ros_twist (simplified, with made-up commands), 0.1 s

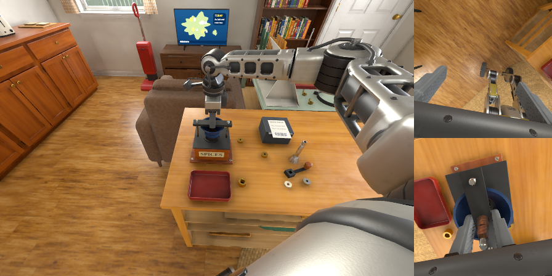R 509 -258 171, 0 0 -100, 87 -49 0, 28. L 417 288 426, 0 0 -100, 0 -100 0, 110. Base. Head -27 46. Camera 112 -36 548, 62 -31 -72, -45 -89 0

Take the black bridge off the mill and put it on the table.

right_twist: {linear: {x: 0.001, y: 0.000, z: 0.118}, angular: {x: 0.00, y: 0.00, z: 0.00}}
right_gripper: {position: 0.017}
left_twist: {linear: {x: 0.000, y: 0.000, z: 0.000}, angular: {x: 0.00, y: 0.00, z: 0.00}}
left_gripper: {position: 0.110}
cmd_vel: {linear: {x: 0.000, y: 0.000}, angular: {z: 0.00}}
head: {pan: 0.00, tilt: 0.00}
